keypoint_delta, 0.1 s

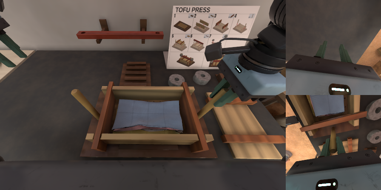R 214 237 153, 0 100 -2, 0 2 100, 19. L -417 193 281, 1 100 -1, -2 -1 -100, 40. Base. Head 0 55. Camera 406, 0 82 57, 100 0 0

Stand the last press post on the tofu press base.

R500506500500500519500499481
